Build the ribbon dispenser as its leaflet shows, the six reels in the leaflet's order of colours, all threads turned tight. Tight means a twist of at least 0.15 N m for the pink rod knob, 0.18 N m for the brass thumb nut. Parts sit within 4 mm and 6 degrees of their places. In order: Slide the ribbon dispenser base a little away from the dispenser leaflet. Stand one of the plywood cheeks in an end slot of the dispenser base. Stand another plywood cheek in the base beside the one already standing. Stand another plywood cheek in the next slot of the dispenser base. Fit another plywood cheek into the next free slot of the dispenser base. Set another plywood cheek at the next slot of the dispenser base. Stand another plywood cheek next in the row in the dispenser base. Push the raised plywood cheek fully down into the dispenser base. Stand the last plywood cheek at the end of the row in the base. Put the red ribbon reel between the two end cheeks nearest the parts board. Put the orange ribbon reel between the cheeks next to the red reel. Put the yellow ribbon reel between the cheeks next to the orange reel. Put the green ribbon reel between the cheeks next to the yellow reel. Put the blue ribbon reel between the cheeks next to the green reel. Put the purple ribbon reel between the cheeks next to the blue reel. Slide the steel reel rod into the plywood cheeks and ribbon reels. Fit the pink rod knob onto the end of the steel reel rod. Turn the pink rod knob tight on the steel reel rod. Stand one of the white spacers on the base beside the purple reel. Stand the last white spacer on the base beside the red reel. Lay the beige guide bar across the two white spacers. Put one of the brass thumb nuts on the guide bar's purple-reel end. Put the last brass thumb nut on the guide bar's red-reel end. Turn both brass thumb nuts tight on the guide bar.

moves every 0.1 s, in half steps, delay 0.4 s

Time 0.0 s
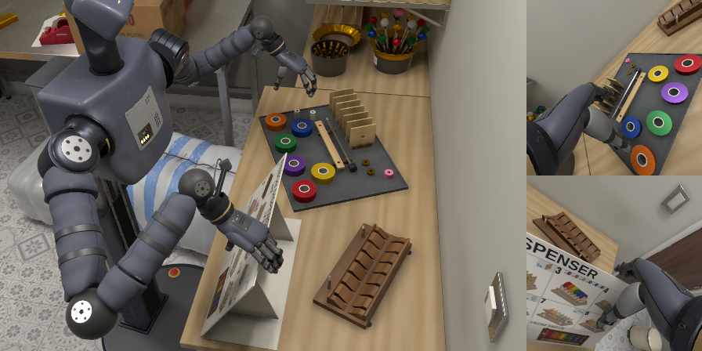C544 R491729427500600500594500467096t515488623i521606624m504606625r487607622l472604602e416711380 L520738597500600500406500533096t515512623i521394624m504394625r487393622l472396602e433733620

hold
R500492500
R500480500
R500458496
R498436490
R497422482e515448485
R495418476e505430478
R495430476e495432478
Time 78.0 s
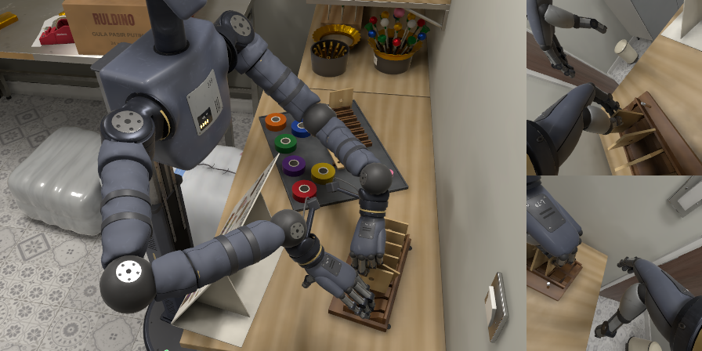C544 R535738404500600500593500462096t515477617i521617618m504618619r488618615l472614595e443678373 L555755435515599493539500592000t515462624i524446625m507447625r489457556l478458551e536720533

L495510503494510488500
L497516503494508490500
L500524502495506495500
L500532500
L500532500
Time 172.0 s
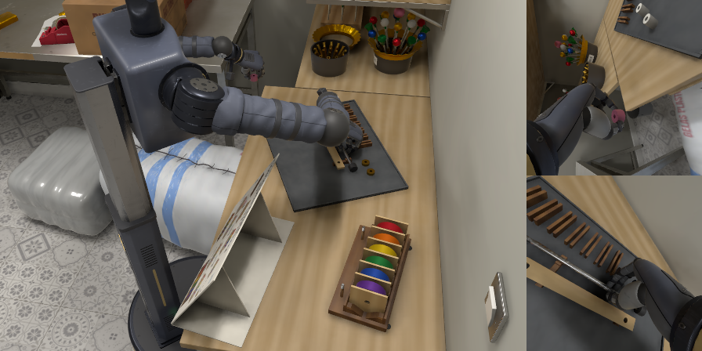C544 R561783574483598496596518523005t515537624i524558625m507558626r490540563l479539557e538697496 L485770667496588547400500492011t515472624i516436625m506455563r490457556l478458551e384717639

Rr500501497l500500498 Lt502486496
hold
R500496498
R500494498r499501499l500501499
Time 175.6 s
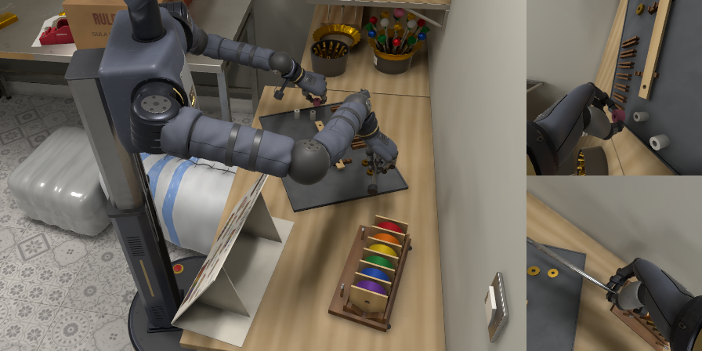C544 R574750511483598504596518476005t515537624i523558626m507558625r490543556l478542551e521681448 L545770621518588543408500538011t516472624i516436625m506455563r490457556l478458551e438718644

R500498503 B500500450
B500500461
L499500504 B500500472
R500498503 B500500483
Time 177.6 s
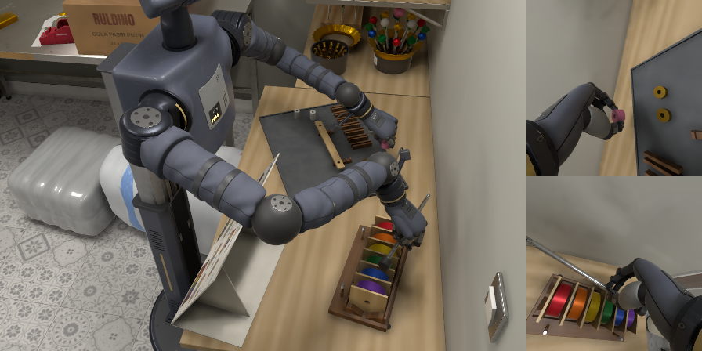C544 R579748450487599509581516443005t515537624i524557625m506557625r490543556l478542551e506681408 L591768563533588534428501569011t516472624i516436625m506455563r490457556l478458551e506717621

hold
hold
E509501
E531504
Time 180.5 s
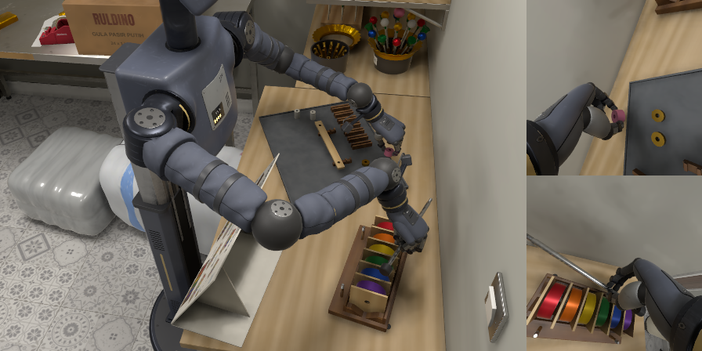C544 R579749445486599509582516445005t516537624i524557625m507557626r490543556l478542551e503680404 L593769552513597522421497562011t515472624i515436625m506455563r490457556l478458551e512722614

R435482392497492495500e397480444 L497496430467478536500
R435484392497490495500e395480453 L497496430469480537500
R435496392497490495500e391484461 L495496430469480537500
R437514394497492493500e399492473 L493496429467478534500
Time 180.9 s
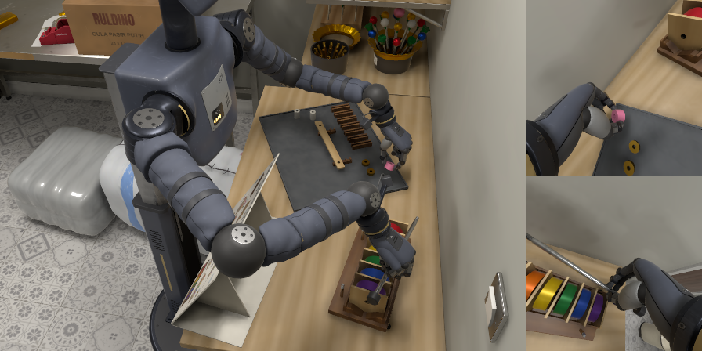C544 R567745424491599507585511449005t516537624i524557625m507557626r490543556l478542551e485677387 L591767535485599497415488551011t515472624i515436626m506455563r490457556l478458551e518727602

R440538401497494493500 L493498429467478534500
R446562410497494495500 L495500432467478536500
R452586422496494497500 L495502432469478537500
R460598431497494495500 L493502429469478537500
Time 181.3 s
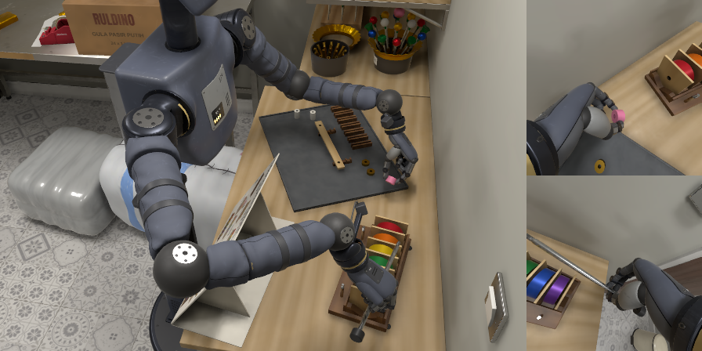C544 R553742400494600504589507454005t516537624i524557625m507557626r490543556l478542551e462673376 L589766519461587471413475542011t515472624i515436626m506455563r490457556l478458551e522731590

R469594451 L493510431469480533500
R481576480498496498500 L491530441475484526500
R498548510 L492542458484490517500
R509522526 L494542477
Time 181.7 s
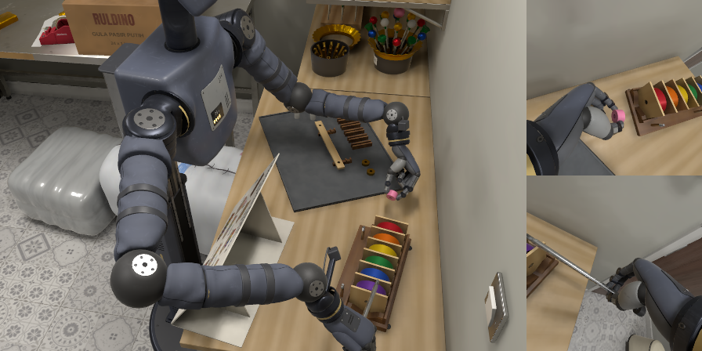C544 R541755381498600501591503459005t516537624i524557625m507557626r490543556l478542551e447675374 L587765503447564444415461535011t515472624i515436626m506455563r490457556l478458551e522734578

R511506527 L498530489498498502500
R507498516
hold
L498498502
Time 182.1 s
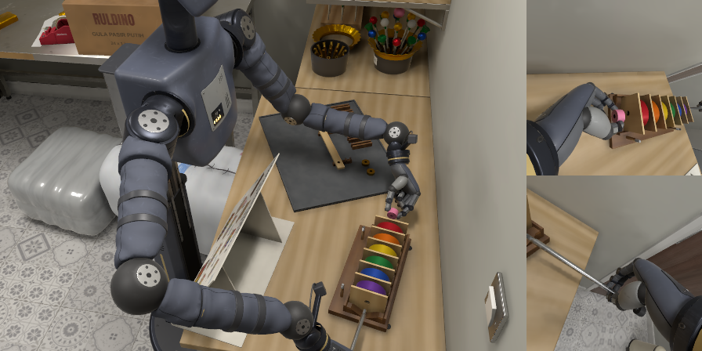C544 R537772375500600500592501462005t516537624i524557625m507557626r490543556l478542551e447681375 L585770490444542429420450534011t515472624i515436626m506455563r490457556l478458551e520737568

R498498500500500498500 L498500502
Ri499494498m499493497
hold
hold
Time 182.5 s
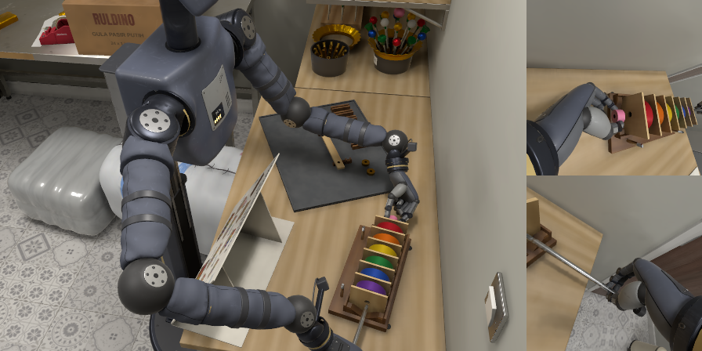C544 R539773378500600500592500461005t516537624i524557625m507557626r490543556l478542551e448682375 L585774488444540427420450534011t515472624i515436626m506455563r490457556l478458551e520738566

hold
Le504496509
Le515488527
Le525480539
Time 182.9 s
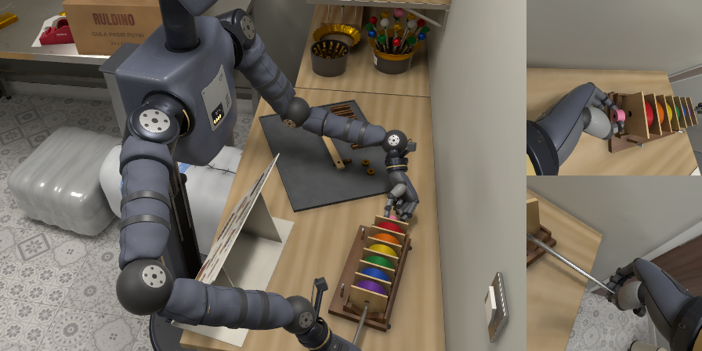C544 R539772378501600500592500461005t516537624i524557625m506557625r490543556l478542551e448682375 L585774488444541428420450533011t515472624i515436626m506455563r490457556l478458551e520738567

Le529476542
Le529474540
Le529472538
Le530470534
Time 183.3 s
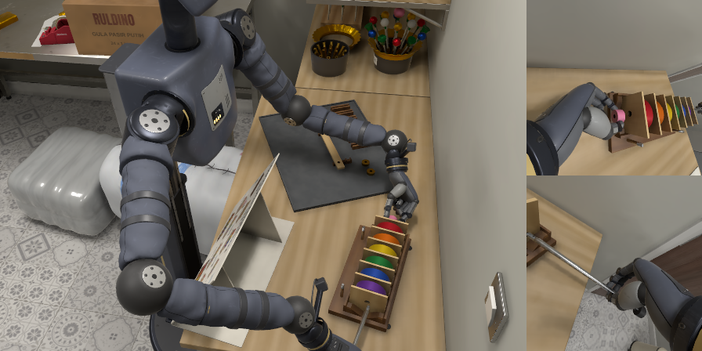C544 R539772378500600500592500461005t516537624i524557625m506557625r490543556l478542551e448682375 L585774488444541428420450534011t515472624i515436626m506455563r490457556l478458551e521737569

Le529468530
Le530466524
Le530464522
Le529464518
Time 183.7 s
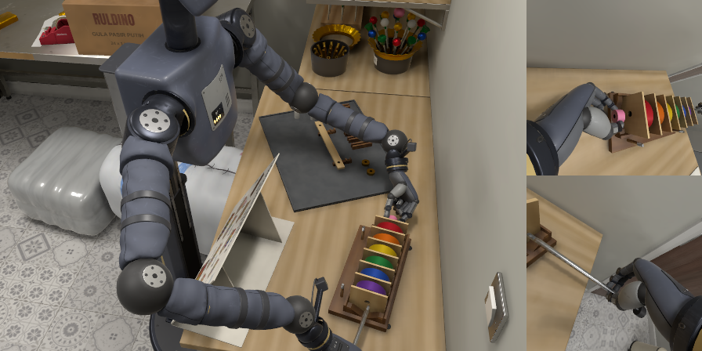C544 R539773378500600500592500461005t516537624i524557625m506557625r490543556l478542551e448682375 L585774488444541428420450533011t515472624i515436626m506455563r490457556l478458551e527731578

Le522472512
hold
hold
hold
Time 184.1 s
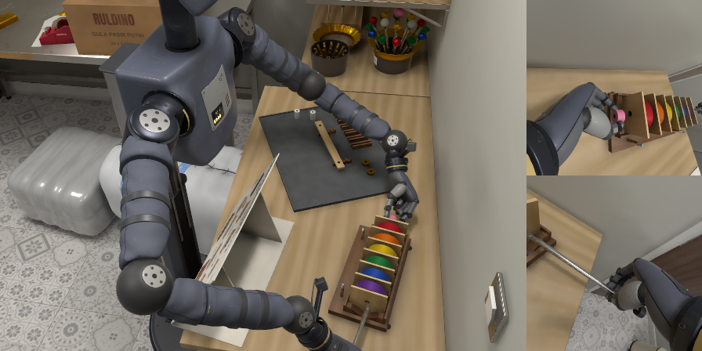C544 R539772378500600500592500461005t516537624i524557625m506557625r490543556l478542551e448682375 L585774488444541428420450534011t515472624i515436626m506455563r490457556l478458551e533724584

R497498506
R496500509
R494500511
R494500511
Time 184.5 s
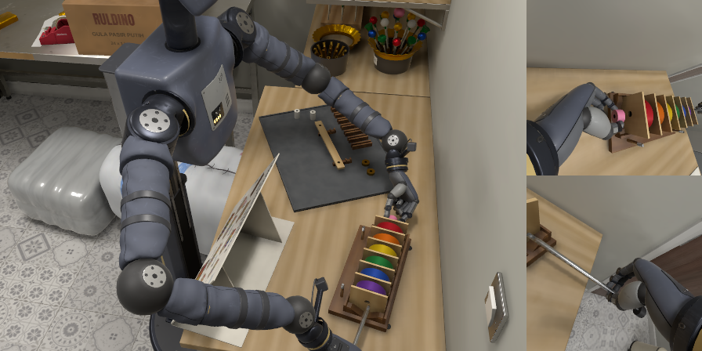C544 R539773378500600500592500461005t516537624i524557625m506557625r490543556l478542551e448682375 L585774488444541428420450533011t515472624i515436626m506455563r490457556l478458551e536721585

R498500510
R503502507
R505504505
R505504505
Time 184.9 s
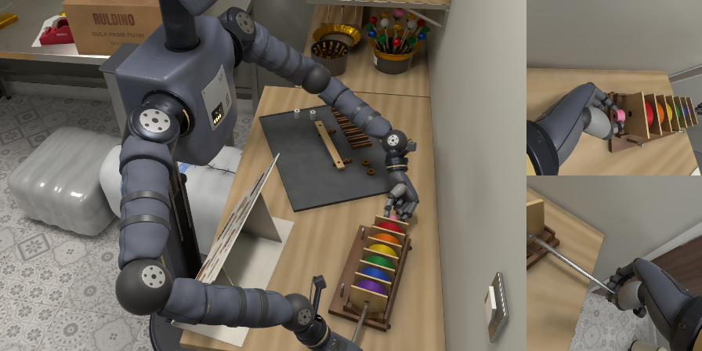C544 R538773380500600500592500461005t516537624i524557625m506557625r490543556l478542551e448683375 L585774488444541428420450533011t515472624i515436626m506455563r490457556l478458551e536721585

R505502507
R503498507
R501498504
hold
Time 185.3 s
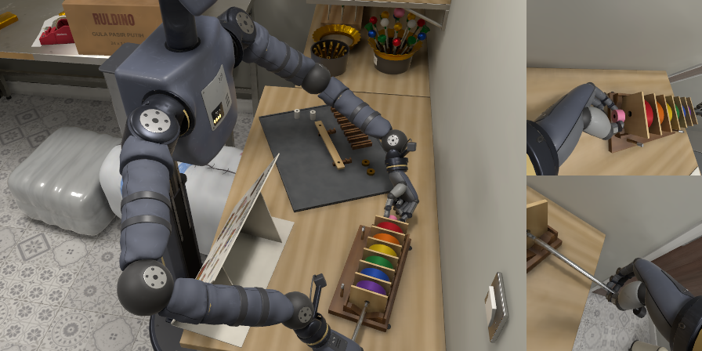C544 R538774381500600500592500461005t516537624i524557625m506557625r490543556l478542551e448683375 L585774488444541428420450533011t515472624i515436626m506455563r490457556l478458551e536721585

hold
hold
hold
R504496509498498502500e510494500
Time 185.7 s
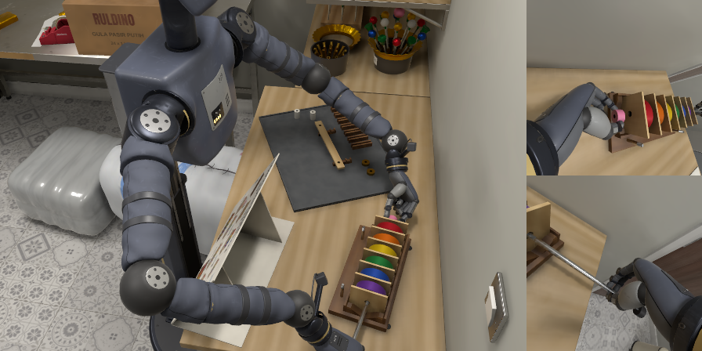C544 R539774383500600500592500461005t516537624i524557625m506557625r490543556l478542551e449684375 L585774488444541428420450533011t515472624i515436626m506455563r490457556l478458551e536721585

R513494517498496502500
R521492528498494502500t500512496
R522494535
R522496545
R523498551
R522500555
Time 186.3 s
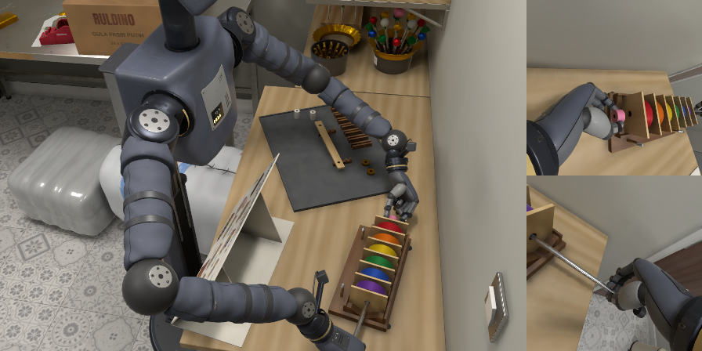C544 R540773384500600499593500463005t516537624i524557625m506557625r490543556l478542551e451683375 L585774488444541428420450533011t515472624i515436626m506455563r490457556l478458551e536721585

R522500555
R522498555e537510511
R522498555e537506511
R522498555500498500500
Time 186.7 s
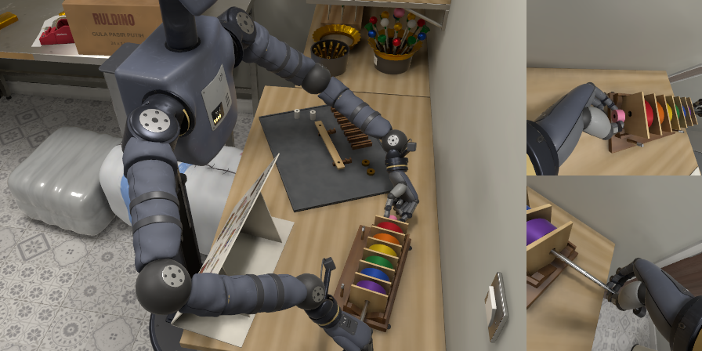C544 R545773393499600499593500464005t515537624i524557625m506557625r490543556l478542551e456685377 L585774488444541428420450533011t515472624i515436626m506455563r490457556l478458551e536721585

R520500553
R518500546
R515500538
R513498529
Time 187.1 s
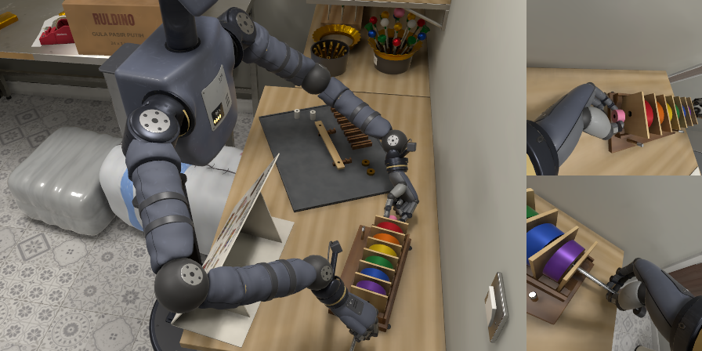C544 R550773405499600499593500464005t515537624i524557625m506557625r490543556l478542551e463688379 L585774488444541428420450533011t515472624i515436626m506455563r490457556l478458551e536721585

R510500524t500509498i499495499m500495498
R505500515t500503499i500498499m500498499
Rt500499500i500501500m500501500
R500498500t500498500i500503500m500502500
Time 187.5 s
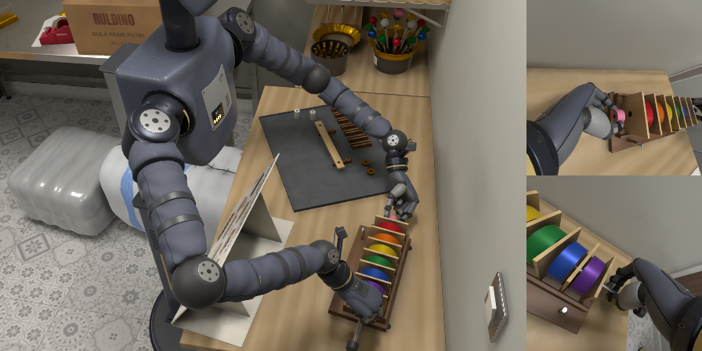C544 R554773415499600499594500465005t515537624i524557625m506557625r490543556l478542551e470691382 L585774488444541428420450533011t515472624i515436626m506455563r490457556l478458551e536721585

R500496500t500497500i500504500m500504500
R500486498t500496500i500505500m500504500 L500500500
R497474495t500494500i500506500m500507500r500498504l500498504
R492458486503500494500m500505500r500499503l500499503
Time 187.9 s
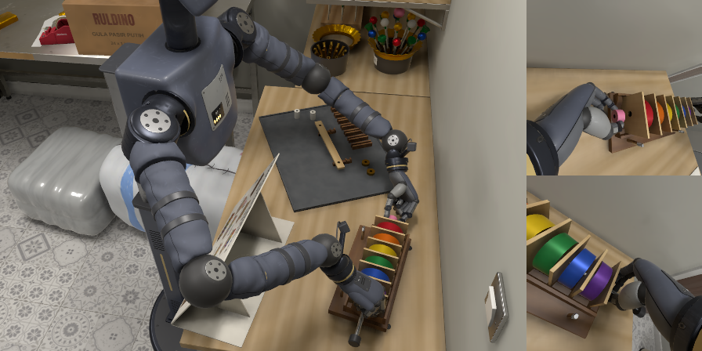C544 R555773418499600499594500465007t515535625i524558625m506557626r490543556l478542551e472692384 L585774488444541428420450533011t515472624i515436626m506455563r490457556l478458551e536721585

R488450475508498489500r500498507l501498506e458470476
R481466460514496480500r500499504e434476471
R475490450519496473500r500500504l500500503e417490474
R477506459519496475500r500500502l500500502
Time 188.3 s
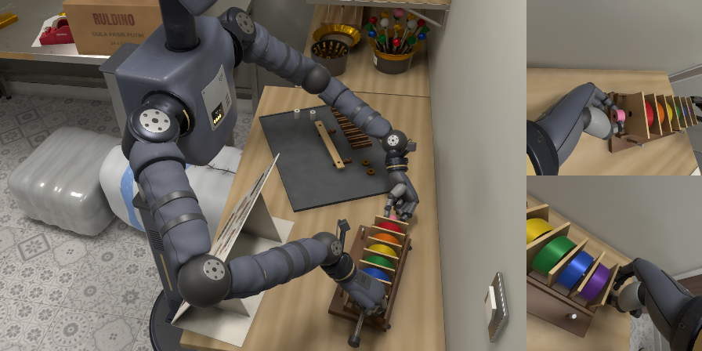C544 R555770417499600499594500465017t515531625i524563625m506562626r490543556l478541551e471691383 L585774488444541428420450533011t515472624i515436626m506455563r490457556l478458551e536721585

R485506473513496484500r500500502l500500502
R494504487505498493500
Rr500500502
Rr500499501l501500501
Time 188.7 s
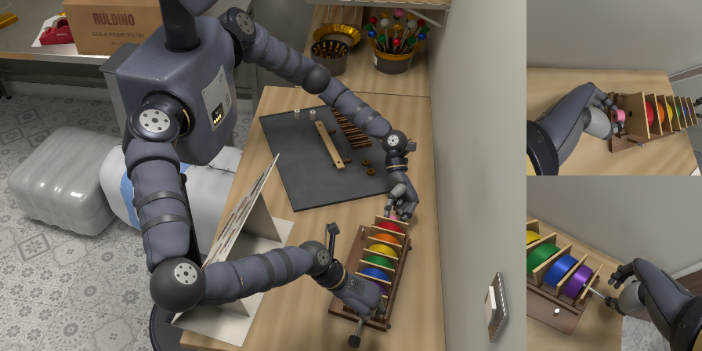C544 R552764410513599508594491467023t515528625i524566625m506566626r490541563l479539557e458687377 L585774488444541428420450534011t515472624i515436626m506455563r490457556l478458551e536721585

Rr500499501
hold
Rt500496500i500506501m500496497
Rt500484502i498519503m499484485
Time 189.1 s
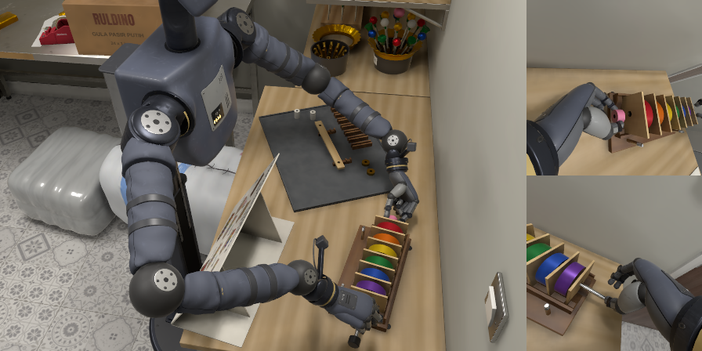C544 R551764407520597514593486468023t515528625i524566625m506566626r490541565l478539559e452687376 L585774488444541428420450534011t515472624i515436626m506455563r490457556l478458551e536721585

R500500502t500470501i496530501m499477466
Rt500466498i492532497m500482460
Rt500474496i494522495m501493468
Ri495511497
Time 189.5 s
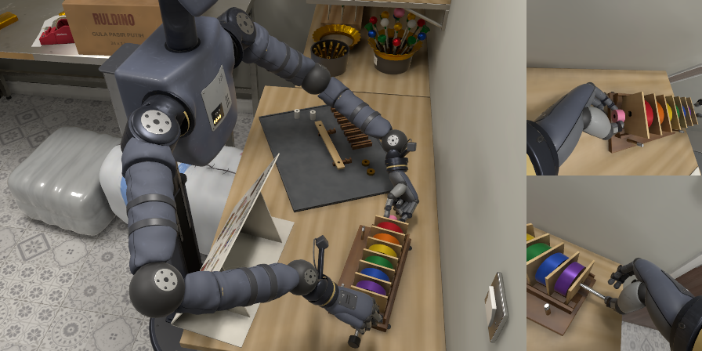C544 R551764407520597514593486467023t515527625i524567626m506565625r490540566l479539560e452687376 L585774488444541428420450533011t515472624i515436626m506455563r490457556l478458551e536721585

hold
Rm500501496
hold
hold
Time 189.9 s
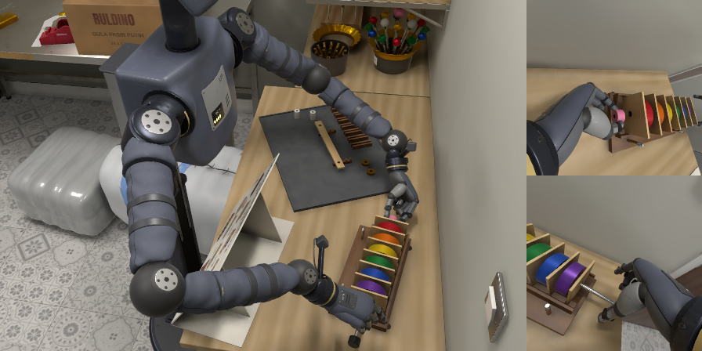C544 R551764407520597514593486467064t515493625i517603625m506542583r490540566l479539560e452687376 L585774488444541428420450534011t515472624i515436626m506455563r490457556l478458551e536721585

R499500496494496499500
R500498492488490498500
R498498489482486499500
R498498487476482497500
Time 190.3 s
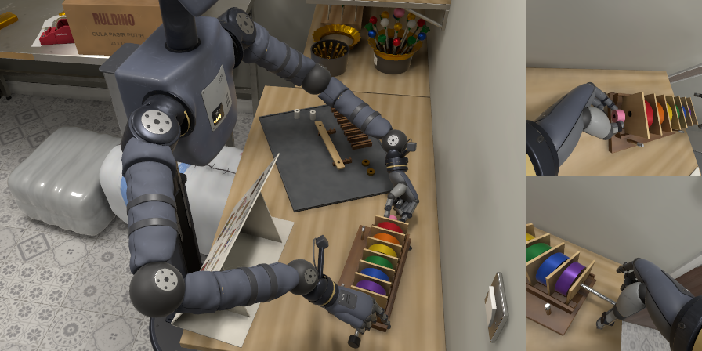C544 R551764407520597514593486467072t515488623i515606624m506543575r490540566l479539560e452687376 L585774488444541428420450534011t515472624i515436626m506455563r490457556l478458551e536721585

R499498484470478496500
R500496480464472497500
R498494477458468498500
R499492473452466497500
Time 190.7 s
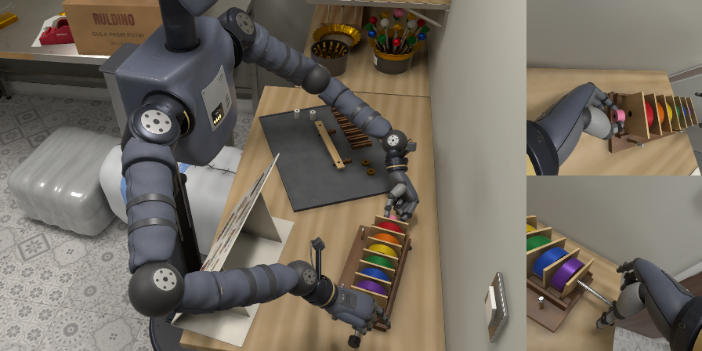C544 R551764405520598506595482476072t515488623i515606623m506543575r490540566l479539560e452686376 L585774488444541428420450533011t515472624i515436626m506455563r490457556l478458551e536721585

R499492471445462498500
R502488468439458499500
R502484466435456498500
R502480466429454499500e488496498
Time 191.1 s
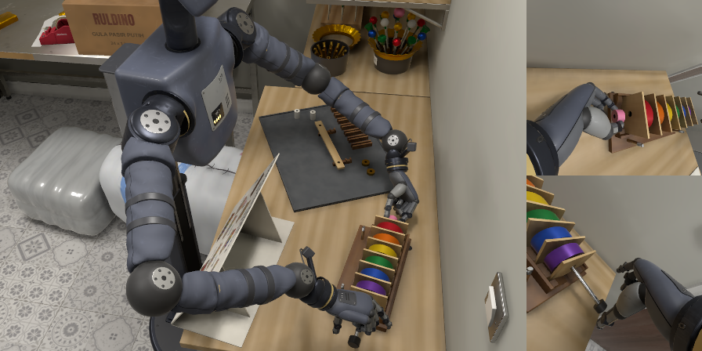C544 R551763399523596483597477503072t515488623i515606623m506543575r490540566l479539560e451685376 L585774488444541428420450533011t515472624i515436626m506455563r490457556l478458551e536721585

R504476466423452499500
R506472467419450499500
R509468465414450500500
R510462469411450499500
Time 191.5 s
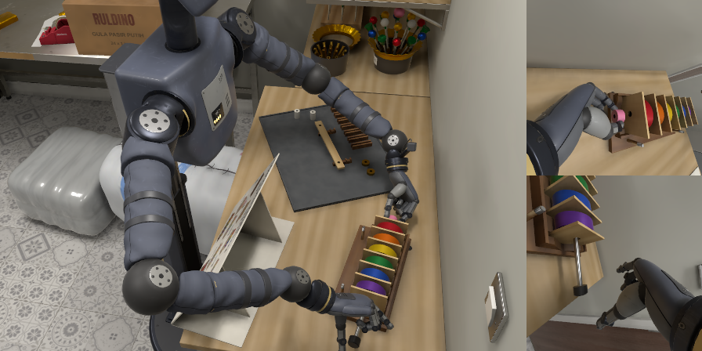C544 R551760391535579451590486542072t515488623i515606623m506543575r490540566l479539560e450683375 L585774488444541428420450534011t515472624i515436626m506455563r490457556l478458551e536721585

R511458474406450500500
R510458480402450500500
R509456485400450499500e484496499
R507456493398452501500
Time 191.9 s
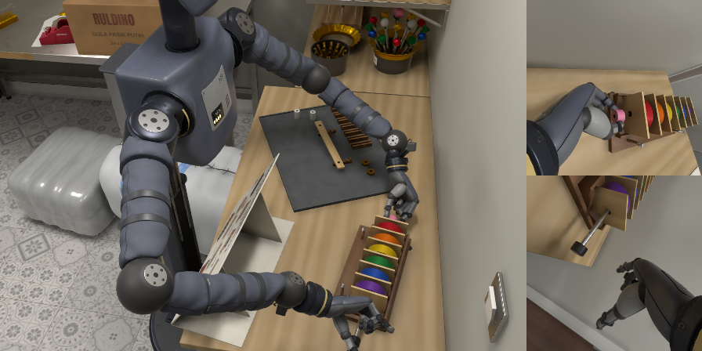C544 R554752383559541430568522570072t515488623i515606623m506543575r490540566l479539560e448681375 L585774488444541428420450534011t515472624i515436626m506455563r490457556l478458551e536721585

R504458499396454501500
R503460505394454500500
R502464509394456498500
R500468512394458498500
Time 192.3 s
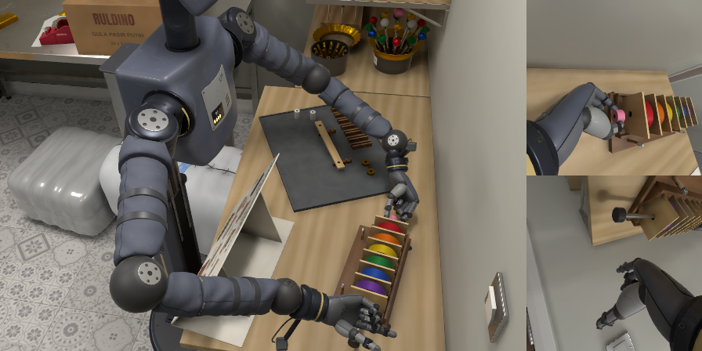C544 R557741380583493445543570557072t515488623i515606623m506543575r490540566l479539560e446679374 L585774488444541428420450533011t515472624i515436626m506455563r490457556l478458551e536721585

R497474516394458498500
R493482517394460498500
R490490519397462497500
R486498518401464495500
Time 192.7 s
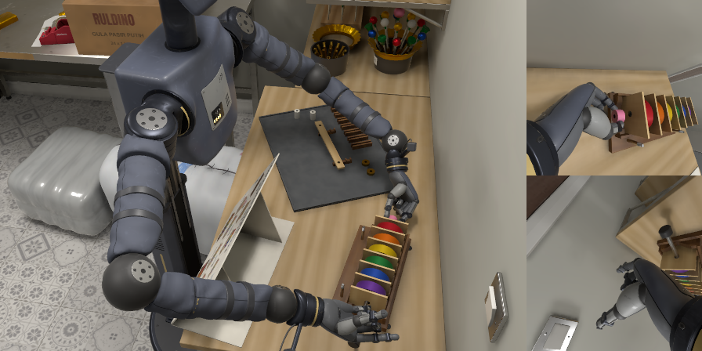C544 R558732383594467493534594502072t515488623i515606623m506543575r490540566l479539560e444677374 L585774488444541428420450534011t515472624i515436626m506455563r490457556l478458551e536721585

R485502515405466496500
R483508515407466496500
R481512513411468497500
R480516508415470496500e494490499
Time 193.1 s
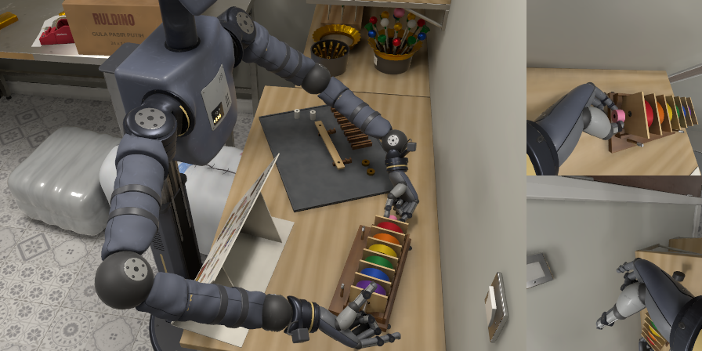C544 R556729389588479543543572446072t515488623i515606623m506543575r490540566l479539560e441675374 L585774488444541428420450534011t515472624i515436626m506455563r490457556l478458551e536721585

R481518504422470495500
R484518501427472496500
R482520499432476495500
R482518497438478494500
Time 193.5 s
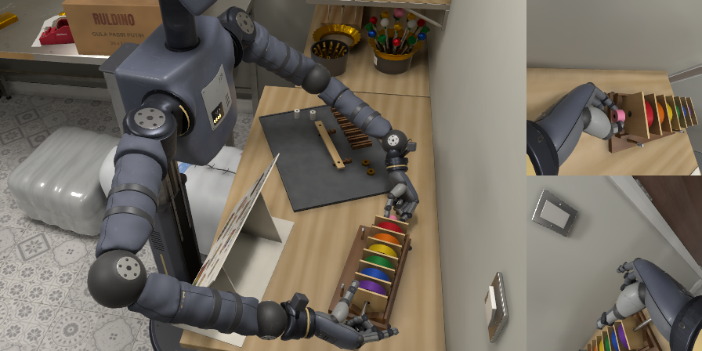C544 R552732392574515565561525425072t515488623i515606623m506543575r490540566l479539560e438674373 L585774488444541428420450534011t515472624i515436626m506455563r490457556l478458551e536721585

R484518497446478496500
R487516495452480497500e496492499
R489514494458484498500e498492500
R491512494466488498500e498494500
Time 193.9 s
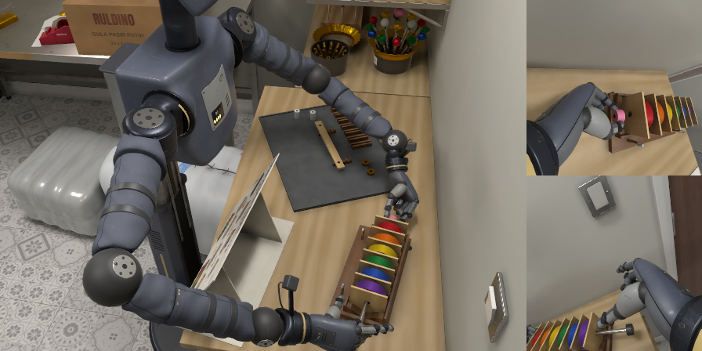C544 R548738392563547562575484436072t515488623i515606623m506543575r490540566l479539560e437673373 L585774488444541428420450533011t515472624i515436626m506455563r490457556l478458551e536721585

R491510496474490499500
R493506497480492498500
R494504497488494500500
hold
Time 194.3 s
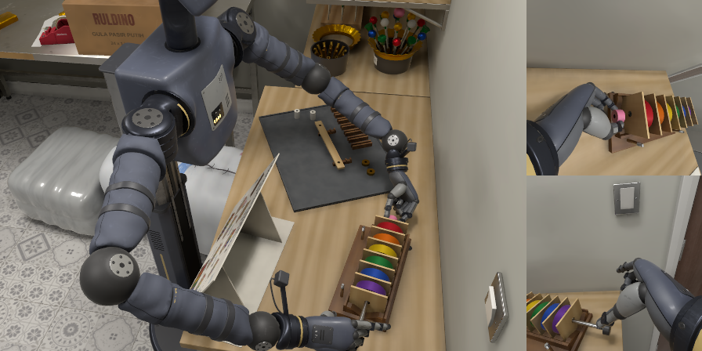C544 R545742391556566550582464456072t515488623i515606623m506543575r490540566l479539560e436672373 L585774488444541428420450533011t515472624i515436626m506455563r490457556l478458551e536721585

hold
hold
hold
hold
